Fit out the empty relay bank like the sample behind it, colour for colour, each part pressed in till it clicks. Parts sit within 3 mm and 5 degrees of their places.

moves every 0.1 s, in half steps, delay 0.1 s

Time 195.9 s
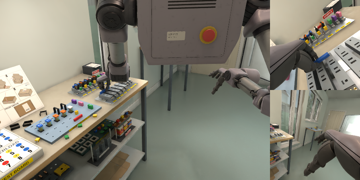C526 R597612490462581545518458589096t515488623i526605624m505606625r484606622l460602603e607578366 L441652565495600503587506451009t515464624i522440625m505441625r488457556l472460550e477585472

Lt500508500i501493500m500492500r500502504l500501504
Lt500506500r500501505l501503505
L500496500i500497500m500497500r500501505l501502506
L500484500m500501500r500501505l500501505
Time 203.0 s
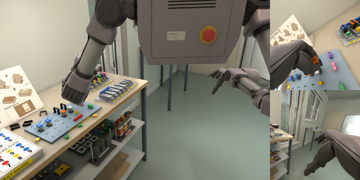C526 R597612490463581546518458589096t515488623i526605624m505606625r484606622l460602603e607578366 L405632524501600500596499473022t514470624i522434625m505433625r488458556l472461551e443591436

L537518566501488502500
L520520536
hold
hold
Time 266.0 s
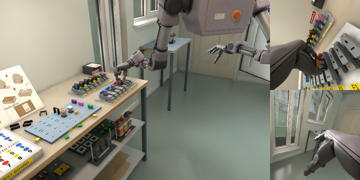C526 R636612607452581534494458591096t515488623i526605624m505606625r484606622l460602603e679578490 L464647592475579445595508469020t514485626i522439626m505460612r489460566l473462559e530596537

L505514493t501495499i499507498m500498502
L502506496t501499500i500502500m500499501
L500500497t500501500i500501500m500501500
L500498497i500500499
L499496498t500501500i500500499
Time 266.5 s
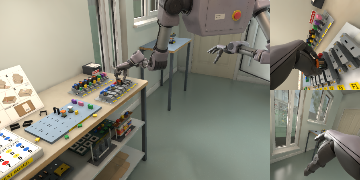C526 R636612607452581534494458591096t515488623i526605624m505606625r484606622l460602603e679578490 L464647592475579445595508469023t514486626i522437627m505460612r489460566l473462559e530596537

L500496500i500499500
L500486500t500498500i500497500m500503488
L497474497t501496499i501493500m500502478
L489464478t501497498i501492499m500499473
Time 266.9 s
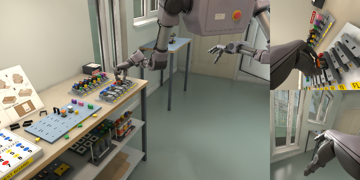C526 R636612607452581534494459591096t515488623i526605624m505606625r484606622l460602603e679578490 L464644592475579445595508468022t514486626i522435626m505463604r489460566l473462559e530596536

L477464457500502500500t501500498i501491499m500496481
L463470424t501503499i501492500m500495487
L450478403503502500500t500502500m500498495
L444486390503504500500t499500500m500498497
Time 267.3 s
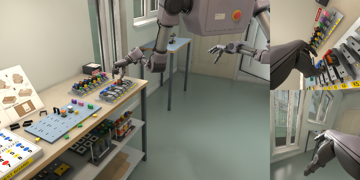C526 R636612607452581534494459591096t515488623i526605624m505606625r484606622l460602603e679578490 L458638581475580445594508468029t515485624i523424626m505459578r489460566l473462559e524598521

L445492387501504502500t500499500m500498497
L444496390501502502500
L444500390501502502500
L443502389503504500500
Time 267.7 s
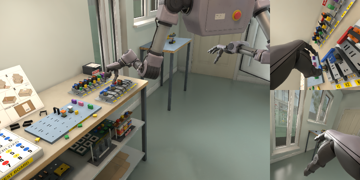C526 R636612607452581534494459591096t515488623i526605624m505606625r484606622l460602603e680578490 L447636558473581448593509465030t515485624i523423626m505457575r489460566l473462559e510593495

L444506390503504500500
L446512392503504500500
L447518393
L450526396501502502500
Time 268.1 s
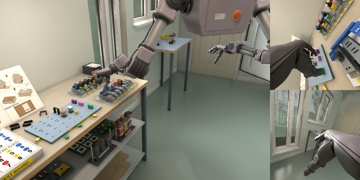C526 R636612607452581534494459591096t515488623i526605624m505606625r484606622l460602603e680578490 L435638535471581450592510463030t515485624i523423626m505456574r489460566l473462559e495575472

L451532401501502502500
L464536429503502500500
L481532461
L494522487
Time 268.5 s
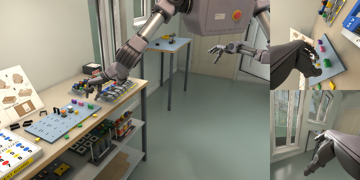C526 R636612607452581534494459591096t515488623i526605624m505606625r484606622l460602603e679578490 L426645517470582451592511461030t515485624i523423626m505456574r489460566l473462559e490566465

L499512496
hold
hold
hold
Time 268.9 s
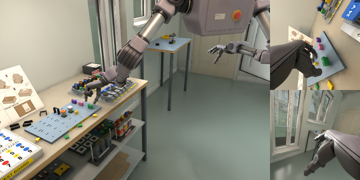C526 R636612607452581534494459591096t515488623i526605624m505606625r484606622l460602603e679578490 L426647516470582451592511462030t515485624i523423626m505456574r489460566l473462559e491567465

L495516504500498500500
L492534506500494500500
L496540508
L500534503
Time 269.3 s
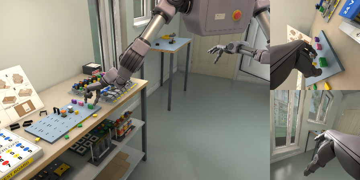C526 R636612607452581534494458591096t515488623i526605624m505606625r484606622l460602603e679578490 L425652517471582451593511464030t515485624i523423626m505456574r489460566l473462559e495573469

L499522498
hold
L500502500
hold
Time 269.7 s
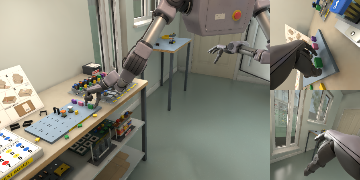C526 R636612607452581534494458591096t515488623i526605624m505606625r484606622l460602603e679578490 L425655517471582451593511464030t515485624i523423626m505456574r489460566l473462559e496576471

hold
Lm500503504
Lm500502505
Lm500501505
Lm500501505
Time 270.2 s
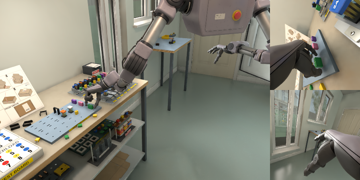C526 R636612607452581534494459591096t515488623i526605624m505606625r484606622l460602603e679578490 L425655517471582451593511464029t515485624i523423626m505459580r489460566l473462559e496576471

Lm500501505
Lm500502504
Lm500501504
Lm500501505
Lm500501505
Lm500501505
Lm500501505
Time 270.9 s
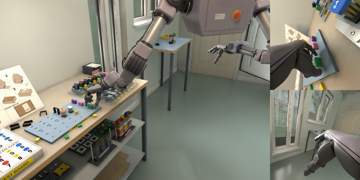C526 R636612607452581534494459591096t515488623i526605624m505606625r484606622l460602603e679578490 L425655517471582451593511464028t515485624i523423626m505462592r489460566l473462559e496576471

Lm500500505
Lt501493500i500506499m500500505
Lt501492500i499507501m500500505
Li499508501m500500505
Li499508500m500500505
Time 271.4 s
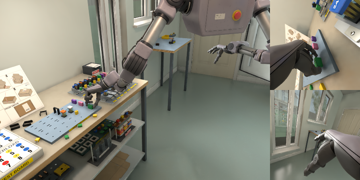C526 R636612607452581534494459591096t515488623i526605624m505606625r484606622l460602603e679578490 L425655517471582451593511464019t516479624i523428626m505462598r489460566l473462559e496576471

Lt500497500i499511499m500499505
Lt500496500i499512498m500499505
Lt501494500i499512498m500499505
Lt502491499i499513497m500499505
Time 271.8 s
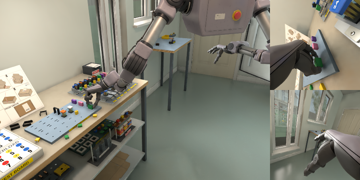C526 R636612607452581534494458591096t515488623i526605624m505606625r484606622l460602603e679578490 L425655517471582451593511464017t516480625i522435627m505460607r489460566l473462559e496576471

Lt502488498m500499505
Lt502486497m500498504
Lt503484496
hold
hold
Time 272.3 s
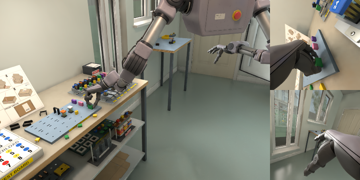C526 R636612607452581534494459591096t515488623i526605624m505606625r484606622l460602603e679578490 L425655517471582451593511464016t516478625i522435627m505459611r489460566l473462559e496575471

L500486500
L503468503
L507442515
L517426536
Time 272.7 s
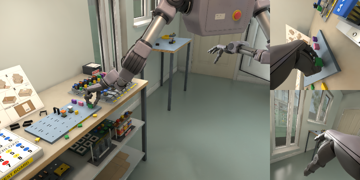C526 R636612607452581534494459591096t515488623i526605624m505606625r484606622l460602603e679578490 L425652517471582451593511464016t517477624i522434627m505458611r489460566l473462559e495573469

L531424565
L547432591498498501500
L557448606
L561462613
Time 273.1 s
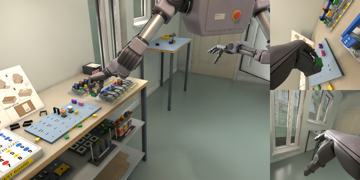C526 R636612607452581534494459591096t515488623i526605624m505606625r484606622l460602603e679578490 L433636532471582450593512464016t517477624i522434627m505458612r489460566l473462559e494576474

L559474615
L561482616
L561490616500498500500
L562496618
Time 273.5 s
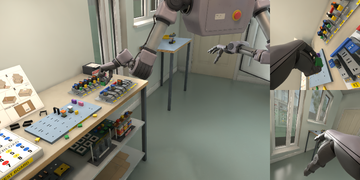C526 R636612607452581534494458591096t515488623i526605624m505606625r484606622l460602603e679578490 L445631556471582450593511465016t517477624i522434627m505458612r489460566l473462559e511594497

L561506616
L558514610
L546522586
L529526557
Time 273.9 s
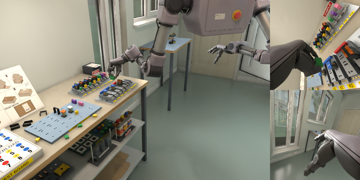C526 R636612607452581534494458591096t515488623i526605624m505606625r484606622l460602603e679578490 L456632577472582450593511466016t517477624i522434627m505458612r489460566l473462559e523598517

L512518524
L502508506
hold
hold
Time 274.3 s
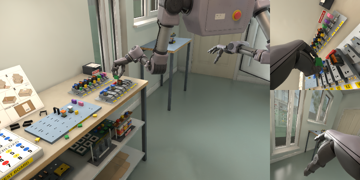C526 R636612607452581534494458591096t515488623i526605624m505606625r484606622l460602603e679578490 L460635584471582450593511466016t517477624i522434627m505458612r489460566l473462559e527598525

hold
hold
B503497500
B511488499
B522476499
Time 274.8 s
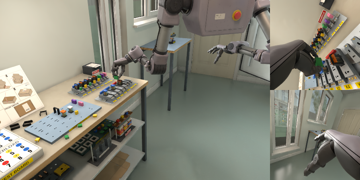C526 R637612607452581534494459591096t515488623i526605624m505606625r484606622l460602603e680578492 L460635585471582450593511465016t517477624i522434627m505458612r489460566l473462559e529598526

B529469498
B529469498
B521478499
hold
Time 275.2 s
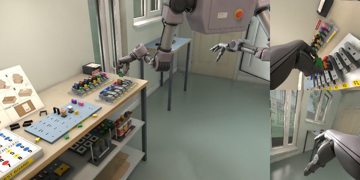C526 R645612620452581534495458591096t515488623i526605624m505606625r484606622l460602603e687578502 L469635598471582450593511465016t517477624i522434627m505458612r489460566l473462559e536598538

hold
hold
hold
hold
